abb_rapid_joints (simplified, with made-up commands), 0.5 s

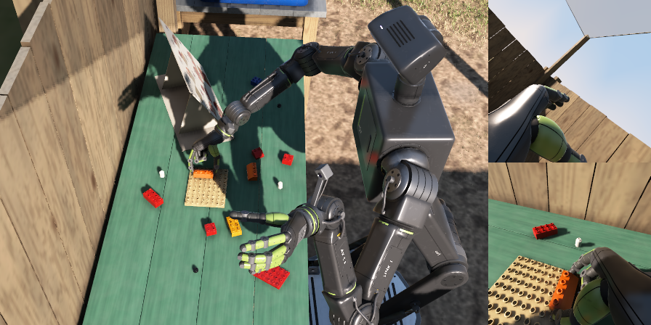R joints 39 50 -68 82 57 -20 49, 535 -228 28, 5 51 -86, 100 -9 0, 39, tips 16 10 124, 16 82 125, 6 45 62, -10 43 56, -22 42 51. L joints 29 41 15 138 -14 -76 105, 433 444 623, 98 9 16, 14 -92 -35, 96, tips 15 12 123, 21 -106 124, 4 -106 125, -13 -107 122, -28 -104 102. Torso joints 456. Base. Camera 457 1074 1512, -3 -67 -74, -100 3 2
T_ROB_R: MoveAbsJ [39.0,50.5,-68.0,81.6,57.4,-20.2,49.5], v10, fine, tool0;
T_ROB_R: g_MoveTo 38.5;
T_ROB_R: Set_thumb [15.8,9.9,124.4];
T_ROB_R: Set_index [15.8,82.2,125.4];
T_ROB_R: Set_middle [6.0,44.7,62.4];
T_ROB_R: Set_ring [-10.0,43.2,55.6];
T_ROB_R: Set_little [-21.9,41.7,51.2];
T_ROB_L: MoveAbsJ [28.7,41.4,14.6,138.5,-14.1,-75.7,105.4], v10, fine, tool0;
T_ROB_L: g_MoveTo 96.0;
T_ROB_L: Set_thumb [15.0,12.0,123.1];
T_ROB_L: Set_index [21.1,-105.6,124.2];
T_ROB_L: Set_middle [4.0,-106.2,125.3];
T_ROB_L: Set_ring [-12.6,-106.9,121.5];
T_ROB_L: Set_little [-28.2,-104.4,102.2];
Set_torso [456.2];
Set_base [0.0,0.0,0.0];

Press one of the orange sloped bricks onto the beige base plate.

T_ROB_R: MoveAbsJ [39.4,49.6,-69.3,79.5,59.6,-19.6,47.5], v20, fine, tool0;
T_ROB_R: g_MoveTo 23.4;
T_ROB_R: Set_thumb [16.7,46.7,116.4];
T_ROB_R: Set_index [19.2,46.0,116.3];
T_ROB_R: Set_middle [6.0,44.7,62.3];
T_ROB_R: Set_ring [-10.1,43.5,55.4];
T_ROB_R: Set_little [-21.3,41.0,51.4];
T_ROB_L: MoveAbsJ [28.8,41.3,14.3,138.2,-14.3,-75.6,105.4], v10, fine, tool0;
Set_base [-0.2,-0.3,0.0];
